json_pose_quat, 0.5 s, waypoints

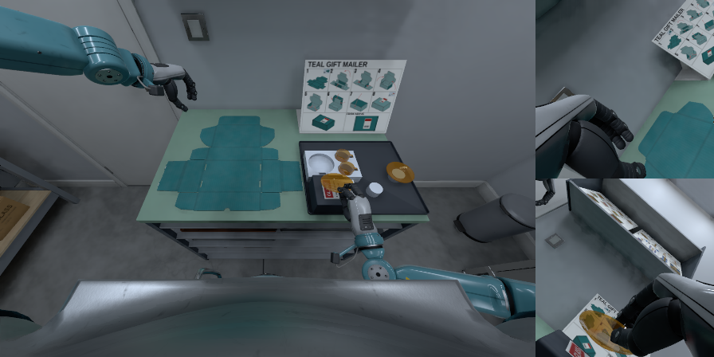R 378 -225 132, 88 8 -47, 47 5 88, 0, tips 15 41 124, 20 53 125, 4 54 125. L 597 238 291, 20 -7 -98, -92 33 -21, 30, tips 15 -24 124, 21 -69 126, 4 -69 126. Base. Head 0 56. Camera 110 0 605, 56 0 -83, 0 -100 0
{"right": {"position": [0.378, -0.225, 0.132], "rotation": [0.348, 0.576, 0.634, 0.381], "gripper": 0.000, "thumb": [0.015, 0.041, 0.124], "index": [0.020, 0.053, 0.125], "middle": [0.004, 0.054, 0.125]}, "left": {"position": [0.597, 0.238, 0.291], "rotation": [0.059, -0.572, 0.814, -0.086], "gripper": 0.030, "thumb": [0.015, -0.024, 0.124], "index": [0.021, -0.069, 0.126], "middle": [0.004, -0.069, 0.126]}, "base": [0.000, 0.000, 0.000], "head": [0.001, 0.980]}

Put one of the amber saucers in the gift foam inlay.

{"right": {"position": [0.477, -0.197, 0.133], "rotation": [0.434, 0.743, 0.439, 0.258], "thumb": [0.017, 0.056, 0.118], "index": [0.020, 0.040, 0.120], "middle": [0.004, 0.048, 0.122]}, "left": {"position": [0.598, 0.239, 0.290], "thumb": [0.015, -0.025, 0.125]}, "head": [0.004, 0.978]}
